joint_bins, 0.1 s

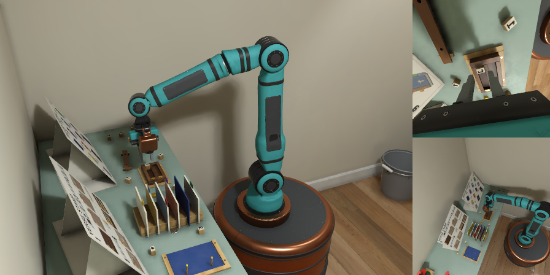R joints 15 -2 115 13 70 -103, 598 -92 69, 2 21 -98, -99 10 0, 31. Camera 983 1247 960, -38 -78 -50, -90 44 -1

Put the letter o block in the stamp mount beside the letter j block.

140 126 129 137 124 145 79
